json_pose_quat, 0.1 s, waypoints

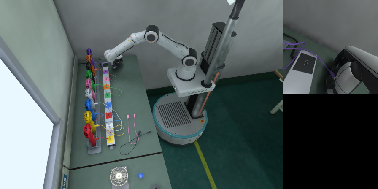R 623 -392 -1, -5 -7 -100, -36 -93 9, 9, tips 24 45 155, 25 89 157, 9 62 105, -14 57 94, -30 55 85. Base. Camera 688 956 1137, -15 -62 -77, -97 25 -1
{"arm": {"position": [0.623, -0.392, -0.001], "rotation": [0.041, 0.981, -0.187, -0.017], "gripper": 0.009, "thumb": [0.024, 0.045, 0.155], "index": [0.025, 0.089, 0.157], "middle": [0.009, 0.062, 0.105], "ring": [-0.014, 0.057, 0.094], "little": [-0.030, 0.055, 0.085]}, "base": [0.000, 0.000, 0.000]}

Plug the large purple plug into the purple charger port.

{"arm": {"rotation": [0.041, 0.981, -0.187, -0.014], "gripper": 0.005, "thumb": [0.024, 0.049, 0.155], "index": [0.025, 0.084, 0.157], "middle": [0.009, 0.062, 0.104], "ring": [-0.014, 0.057, 0.093], "little": [-0.030, 0.056, 0.084]}}
